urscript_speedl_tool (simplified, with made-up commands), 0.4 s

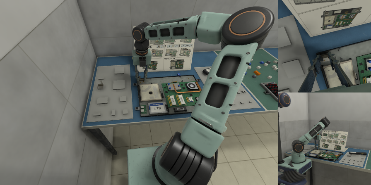R 14 514 522, 1 100 0, 100 -1 10, 30. Base. Head -6 52. Camera 1398, 0 79 62, 100 0 0

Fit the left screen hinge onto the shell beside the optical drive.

speedl(in_tool([-0.002, -0.002, -0.004, 0.00, 0.01, -0.02]), a=5)
rq_move(180)
set_base([0.000, 0.000, 0.000])
set_head([0.00, 0.00])
